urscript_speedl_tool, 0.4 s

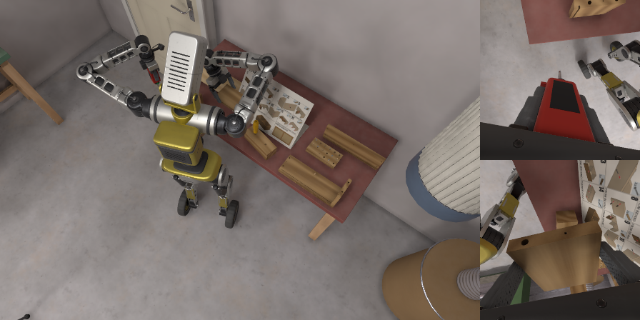R -91 1287 989, 37 88 -30, 63 0 77, 100. L -459 1270 1096, 0 100 -1, 53 -1 -85, 42. Base. Camera 1580, -2 90 43, 100 2 0

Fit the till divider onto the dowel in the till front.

speedl(in_tool([-0.002, 0.001, 0.001, 0.00, 0.00, 0.00]), a=5) # right
rq_move(46) # right
speedl(in_tool([0.003, -0.001, -0.001, 0.00, 0.00, 0.00]), a=5) # left
rq_move(181) # left
set_base([-0.227, 0.019, -0.435])
